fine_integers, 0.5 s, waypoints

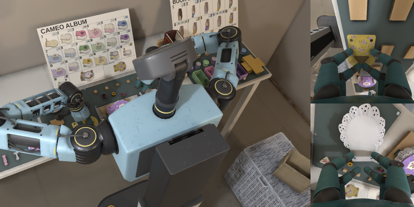R 416 -155 53, 10 6 -99, -49 87 0, 37, tips 19 -25 131, 19 28 132, -19 11 127, -19 -11 127. L 339 157 60, 0 -20 -98, 100 0 0, 37, tips 18 25 131, 19 -29 132, -19 -8 127, -19 6 127. Base. Camera -371 351 1204, 48 -36 -80, -46 -88 12
41602,-15505,5277,-7664,29326,440,3720,1857,-2537,13122,1857,2803,13182,-1857,1108,12687,-1857,-1106,12691,33885,15690,5979,21108,21166,-2159,3725,1850,2491,13112,1857,-2853,13217,-1857,-759,12698,-1857,627,12692,0,0,0

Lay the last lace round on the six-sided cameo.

37042,-1956,7971,-19346,23252,1460,2205,1854,-1452,12839,1857,1052,12684,-1857,1156,12724,-1857,-1150,12727,35924,18886,9602,21201,21092,-2313,2215,1849,1233,12746,1857,-719,12652,-1857,-505,12598,-1857,470,12615,-4,-2,-1
